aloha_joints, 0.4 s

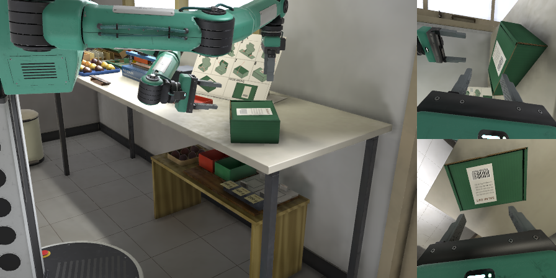R joints 86 9 -79 60 -98 97 65, 718 -16 201, -1 1 -100, 23 97 1, 90. L joints 68 11 -107 115 -15 -113 11, 543 -20 138, 98 10 -16, -17 4 -99, 60. Torso joints 633. Base. Camera 255 -1302 483, 19 92 -35, 98 -20 0
[1.193, 0.193, -1.865, 1.999, -0.255, -1.967, 0.186, 0.55, 1.500, 0.149, -1.371, 1.056, -1.718, 1.695, 1.126, 0.82, 0.633, 0.000, 0.000, 0.000]

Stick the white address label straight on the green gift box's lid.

[1.186, 0.174, -1.854, 2.019, -0.260, -2.005, 0.164, 0.82, 1.499, 0.150, -1.372, 1.057, -1.721, 1.693, 1.127, 0.82, 0.633, 0.000, 0.000, 0.000]
